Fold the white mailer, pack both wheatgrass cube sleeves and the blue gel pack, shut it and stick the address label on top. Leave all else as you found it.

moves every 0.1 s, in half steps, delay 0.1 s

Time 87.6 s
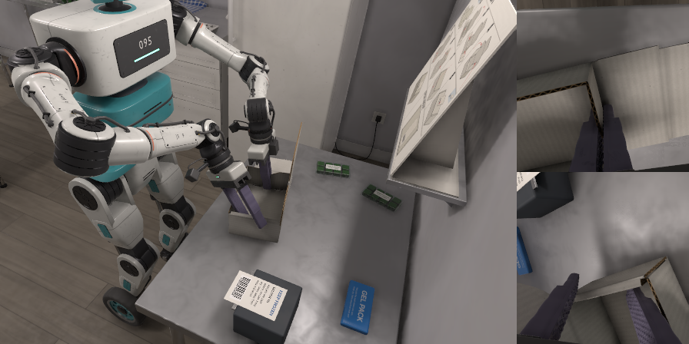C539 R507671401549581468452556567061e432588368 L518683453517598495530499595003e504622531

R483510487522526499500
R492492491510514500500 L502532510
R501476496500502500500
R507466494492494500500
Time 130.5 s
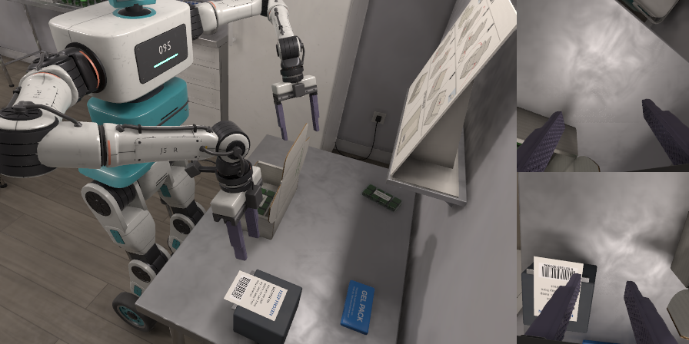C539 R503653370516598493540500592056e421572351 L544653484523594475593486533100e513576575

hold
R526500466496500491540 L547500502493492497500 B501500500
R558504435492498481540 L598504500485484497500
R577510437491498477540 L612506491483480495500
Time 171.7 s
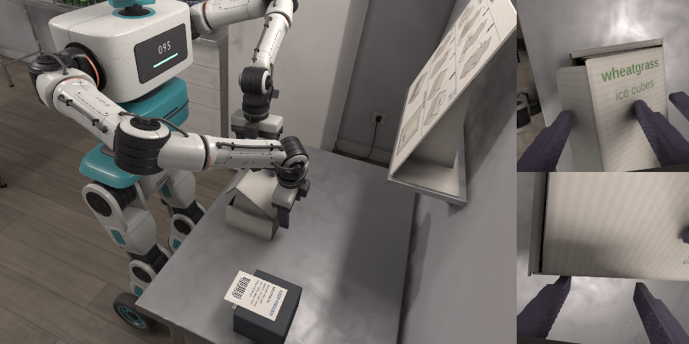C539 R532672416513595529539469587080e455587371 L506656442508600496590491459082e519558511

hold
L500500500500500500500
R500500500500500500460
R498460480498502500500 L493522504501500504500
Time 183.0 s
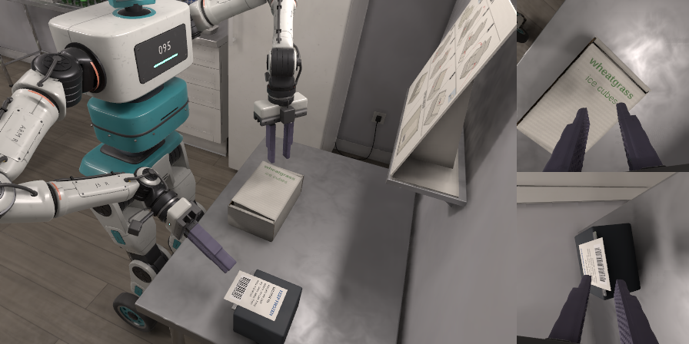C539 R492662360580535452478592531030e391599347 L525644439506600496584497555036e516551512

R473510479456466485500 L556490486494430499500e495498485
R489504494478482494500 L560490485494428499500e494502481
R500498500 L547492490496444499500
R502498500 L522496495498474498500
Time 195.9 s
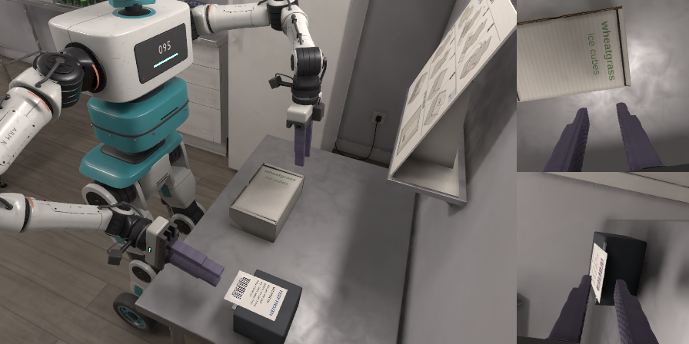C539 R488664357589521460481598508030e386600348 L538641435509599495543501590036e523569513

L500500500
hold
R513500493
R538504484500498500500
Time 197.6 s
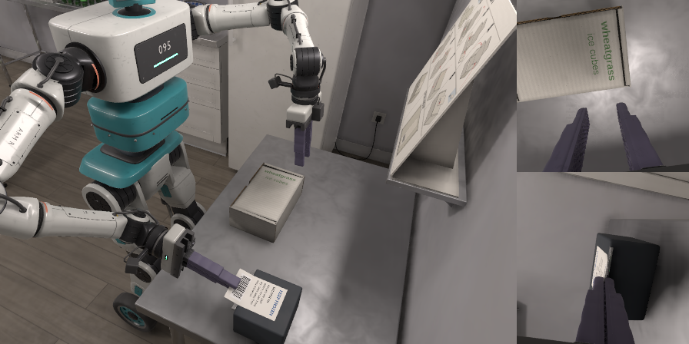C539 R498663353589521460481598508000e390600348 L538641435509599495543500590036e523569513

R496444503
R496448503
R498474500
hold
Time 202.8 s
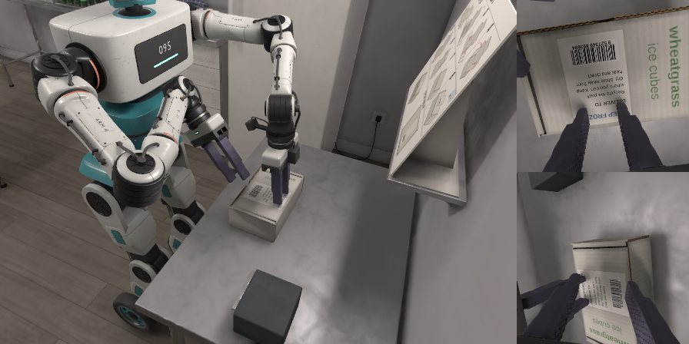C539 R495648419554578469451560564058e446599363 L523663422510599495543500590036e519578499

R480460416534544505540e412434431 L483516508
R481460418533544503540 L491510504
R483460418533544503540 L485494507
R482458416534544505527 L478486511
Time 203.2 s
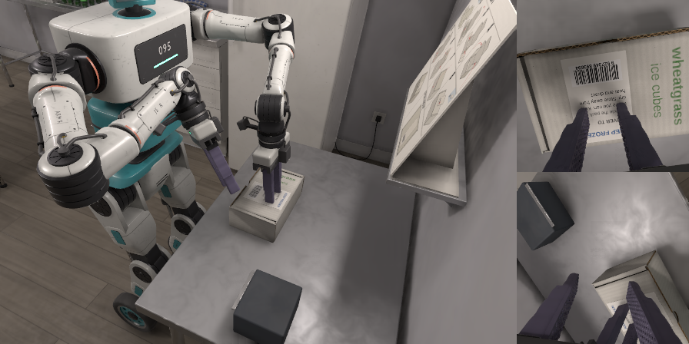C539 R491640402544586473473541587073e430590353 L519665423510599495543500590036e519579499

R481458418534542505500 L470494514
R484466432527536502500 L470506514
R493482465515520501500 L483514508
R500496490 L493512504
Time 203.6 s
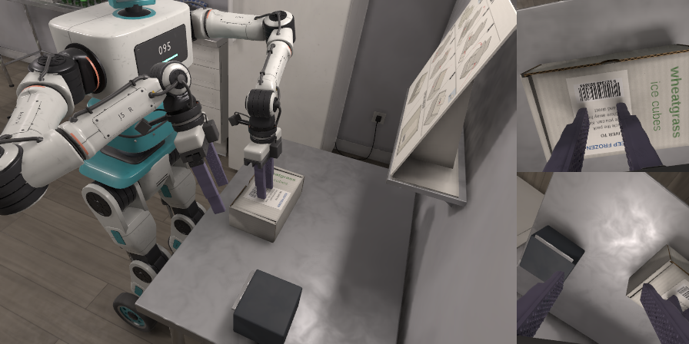C539 R487631384534593484503516599100e409587346 L513664426510599495543500590036e520578501

L491494504
L483486508
L474494512
L472508514
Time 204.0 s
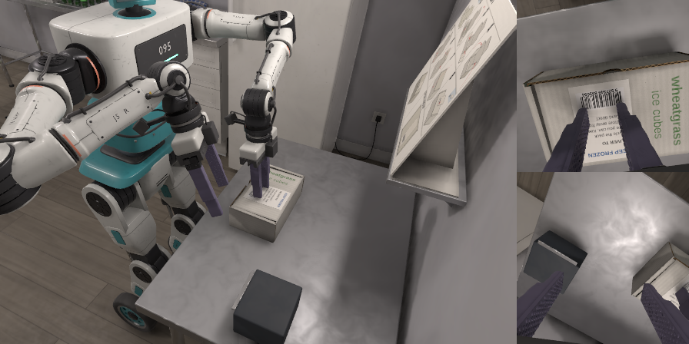C539 R487630384534593484504515599100e410587346 L510664428510599495543500590036e520577502

L484514510
L493514504
L498508500
hold
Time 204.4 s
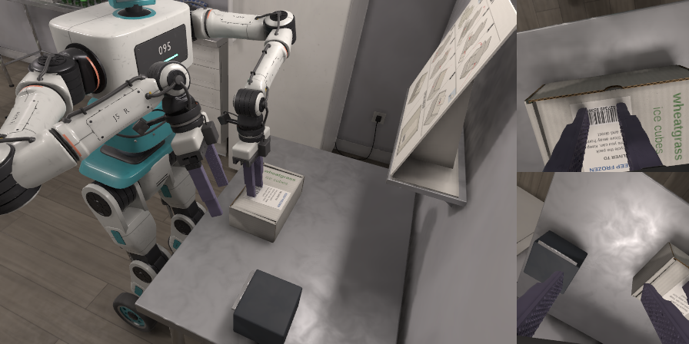C539 R487630384534593484504516599100e410587347 L507666429510599495543500590036e520578502

R500500500
hold
L500488502500500500540
L504448511500502498540e501462514
L514418530499508496540
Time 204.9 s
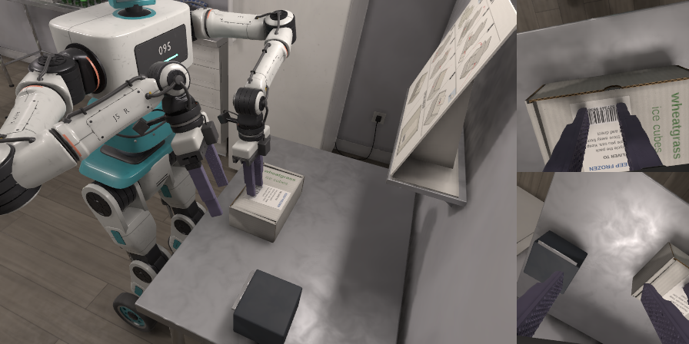C539 R487630384534593484504516599100e410587347 L507661430510599495544500590036e521574504

L529426559500514492540
L542446581499518488540
L547456588499520486536
L546458591501522485500e503466602
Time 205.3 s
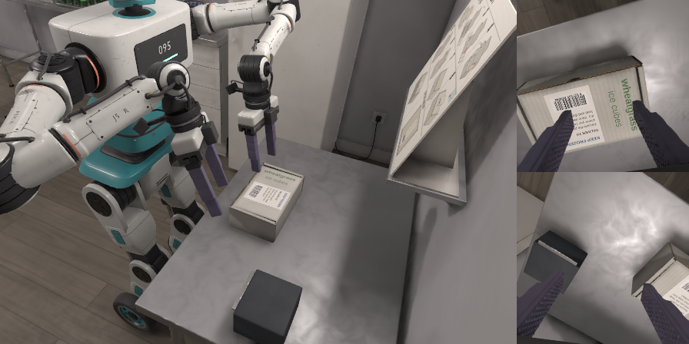C539 R487631384534593484504516599100e410587346 L515647446518598492555497584076e524566522

L546456591501522485500
L546456591501520485500
L546458591501520485500
L545458589501520485500
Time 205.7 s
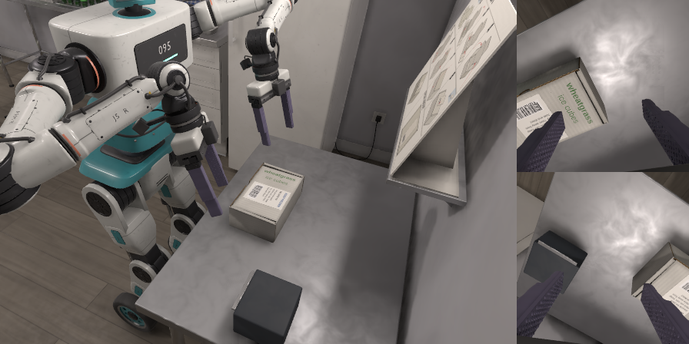C539 R487630384534593484504516599100e410587346 L526637466527595488567490573099e522562548

L545458589501520485500e463500618
L536464576499518488500
L519482541
hold
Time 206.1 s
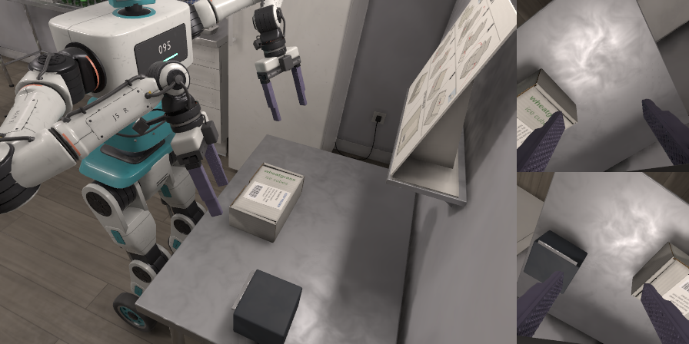C539 R487630384534593484504516599100e410587346 L533630482533593483575485565099e515563568

hold
L500500498502500500500
hold
hold
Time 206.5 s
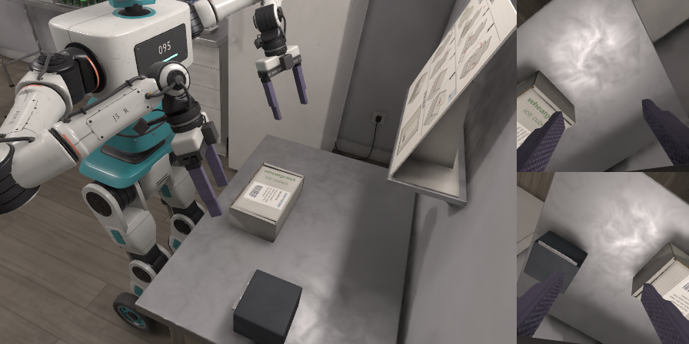C539 R487630384534593484504516599100e410587346 L533630481533593484575484565099e515563567

hold
hold
hold
hold
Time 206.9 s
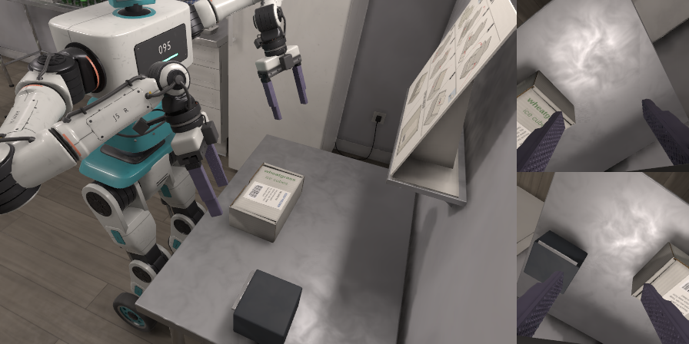C539 R487630384534593484504516599100e410587346 L533630481534593484575484565099e515563567

hold
hold
hold
hold
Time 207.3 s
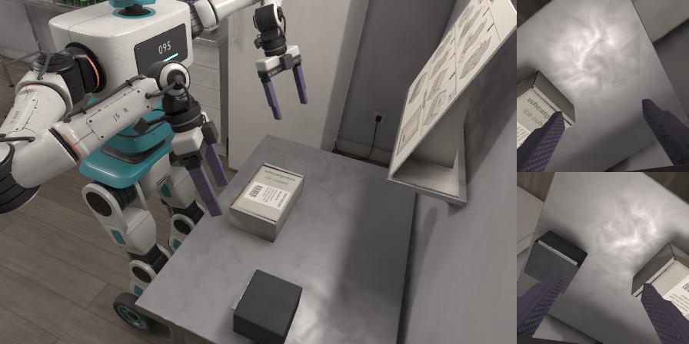C539 R487630384534593484504516599100e410587347 L533630481534593484575484565099e515563567

done
